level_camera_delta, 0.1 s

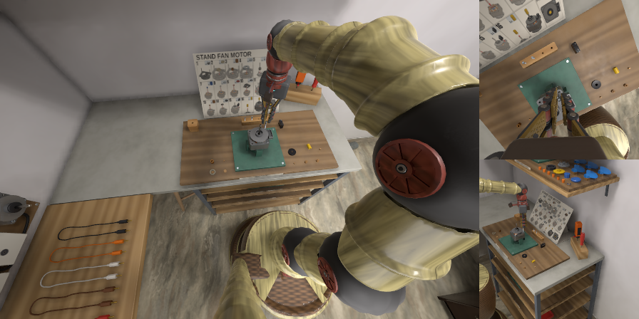R 113 492 457, 0 100 -1, 95 0 -32, 7. Camera 677, 0 88 47, 100 0 0

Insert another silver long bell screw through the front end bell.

R500506500500500500493
